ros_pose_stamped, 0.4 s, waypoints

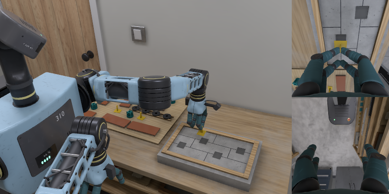R 284 -21 211, 0 0 -100, 0 100 0, 112, tips 19 -66 131, 19 66 131, -19 66 131, -19 -66 131. L 371 496 114, 0 1 -100, -2 -100 -2, 0, tips 19 7 130, 19 -7 130, -19 -6 130, -19 5 130. Base. Camera 676 -406 832, -44 73 -52, 88 47 -7
right_pose: {position: {x: 0.2844, y: -0.0212, z: 0.2114}, orientation: {x: 0.000, y: -1.000, z: 0.001, w: 0.001}}
right_gripper: {position: 0.1117}
right_thumb: {thumb_x: 0.0186, thumb_y: -0.0658, thumb_z: 0.1312}
right_index: {index_x: 0.0186, index_y: 0.0657, index_z: 0.1312}
right_middle: {middle_x: -0.0186, middle_y: 0.0657, middle_z: 0.1312}
right_ring: {ring_x: -0.0186, ring_y: -0.0657, ring_z: 0.1312}
left_pose: {position: {x: 0.3707, y: 0.4960, z: 0.1140}, orientation: {x: -1.000, y: 0.011, z: -0.002, w: 0.007}}
left_gripper: {position: 0.0000}
left_thumb: {thumb_x: 0.0186, thumb_y: 0.0067, thumb_z: 0.1302}
left_index: {index_x: 0.0186, index_y: -0.0068, index_z: 0.1303}
left_middle: {middle_x: -0.0186, middle_y: -0.0055, middle_z: 0.1301}
left_ring: {ring_x: -0.0186, ring_y: 0.0055, ring_z: 0.1301}
base: {forward: 0.0000, left: 0.0000, turn_left: 0.000}

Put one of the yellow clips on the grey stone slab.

right_pose: {position: {x: 0.2841, y: -0.0208, z: 0.2115}, orientation: {x: 0.000, y: -1.000, z: 0.001, w: 0.001}}
left_pose: {position: {x: 0.3821, y: 0.4926, z: 0.0924}, orientation: {x: -1.000, y: 0.007, z: -0.005, w: 0.005}}
left_thumb: {thumb_x: 0.0186, thumb_y: -0.0026, thumb_z: 0.1261}
left_index: {index_x: 0.0186, index_y: 0.0077, index_z: 0.1229}
left_middle: {middle_x: -0.0186, middle_y: 0.0082, middle_z: 0.1233}
left_ring: {ring_x: -0.0186, ring_y: -0.0082, ring_z: 0.1233}
